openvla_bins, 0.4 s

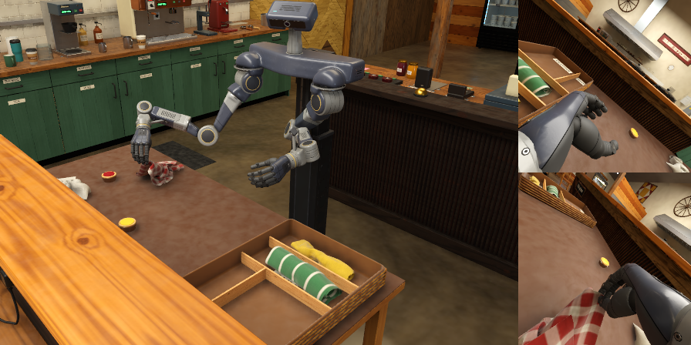R -479 -48 1976, 0 98 19, 7 19 -98, 0, tips 15 43 123, 20 57 125, 4 54 125, -13 50 122, -27 52 110. L -23 -4 1689, -96 19 20, 10 -44 89, 57, tips 15 -10 124, 21 -83 125, 4 -83 125, -13 -83 122, -27 -86 109. Base. Camera 964, 0 -90 -44

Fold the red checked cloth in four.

146 95 97 92 136 127 0 128 128 128 128 128 128 128 128 128 128 128 128 128 128 128 128 128 128 128 128 128 153 128 128 128 128 128 128 128 128 128 128 128 128 128 128 128 128 128 128
